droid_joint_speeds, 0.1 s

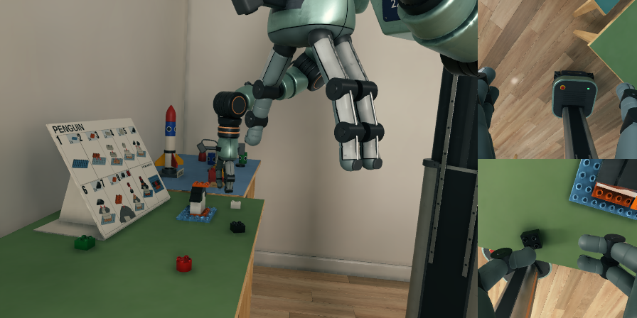R joints -25 43 101 40 -73 118, 295 -438 99, 0 -1 -100, -35 -94 0, 40, tips 0 -30 129, 12 28 130, -12 27 130. L joints 39 -6 76 -6 -115 92, 593 189 315, 0 0 -100, 0 -100 0, 126, tips 0 75 145, 12 -74 147, -12 -74 147. Torso joints 863. Base. Camera 837 469 349, -53 -83 -15, -85 53 6

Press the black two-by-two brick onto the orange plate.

[0.13, -0.76, -0.14, -0.66, -0.13, -0.68, 0.68, 0.000, 0.000, 0.000, 0.000, 0.000, 0.000, 0.000, 0.000, 0.000, 0.00, 0.00, 0.00, 0.00, 0.00, 0.00, 0.00, 0.000, 0.000, 0.000, 0.000, 0.000, 0.000, 0.000, 0.000, 0.000, 0.000, 0.000, 0.000, 0.00]
